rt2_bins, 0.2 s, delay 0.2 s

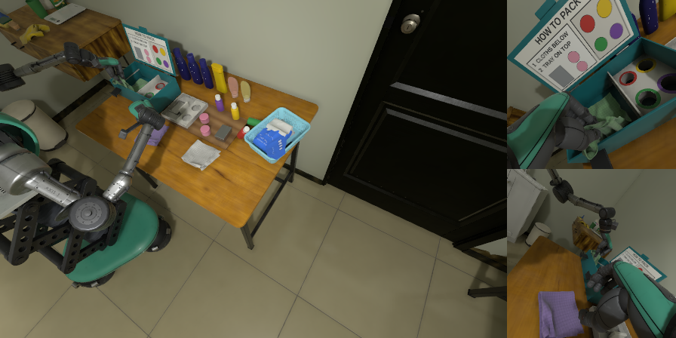R 438 -266 853, 15 40 -90, 32 85 43, 40, tips 15 20 124, 21 74 125, 4 75 125, -12 75 122, -27 77 109. L 612 51 824, 0 0 -100, -100 6 0, 0, tips 16 -38 125, 22 -51 126, 3 -46 125, -13 -47 122, -28 -48 109. Base. Camera 98 -1014 1528, 42 30 -86, 47 -88 -7

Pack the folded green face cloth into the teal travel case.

0 128 128 128 128 128 128 150 128 128 128 128 128 128 128 128 128 128 128 128 128 128 128 134 128 127 128 132 128 255 128 128 128 128 128 128 128 128 128 128 128 128 128 128 128 128 128 128
